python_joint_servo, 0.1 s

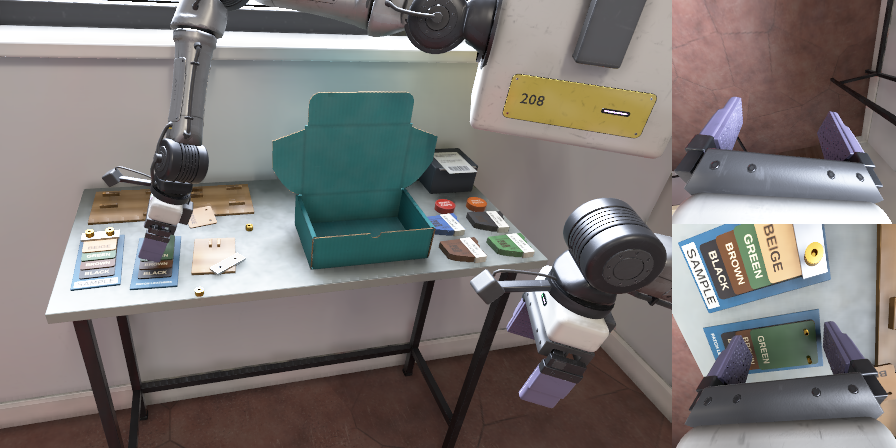R joints 11 99 -73 101 40 -29 112, 228 -682 833, 17 -34 -93, -89 -45 0, 89. L joints 54 13 -68 104 -121 99 -7, 443 -36 963, 2 -16 -99, -100 -9 0, 94. Torso joints 395. Base. Camera 900 -199 1395, -82 -16 -54, -25 97 8
right.servo_j([0.191, 1.720, -1.266, 1.765, 0.693, -0.501, 1.949])
right.gripper.move(0.089)
left.servo_j([0.950, 0.232, -1.179, 1.808, -2.116, 1.734, -0.117])
left.gripper.move(0.094)
torso.move(0.395)
base.move(0.000, 0.000, 0.000)

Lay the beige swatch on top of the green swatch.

right.servo_j([0.183, 1.770, -1.280, 1.813, 0.689, -0.485, 1.942])
right.gripper.move(0.070)
